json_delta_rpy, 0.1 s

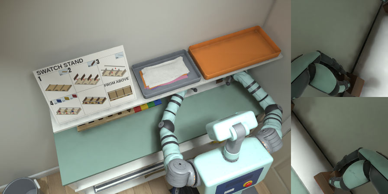R 645 -334 67, 13 2 -99, 97 21 13, 12, tips 13 27 105, 18 52 105, 4 51 106. L 680 -86 66, 11 -6 -99, -88 47 -13, 11, tips 13 -26 104, 19 -50 105, 3 -50 105. Base. Camera -144 429 1449, 51 -14 -85, -34 -94 -4

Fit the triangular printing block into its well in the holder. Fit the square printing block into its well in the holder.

{"right": {"position": {"x": -5.1, "y": 3.2, "z": 2.6}, "grip": 0.00}, "left": {"position": {"x": -7.5, "y": 4.0, "z": 3.3}, "grip": 0.00}}
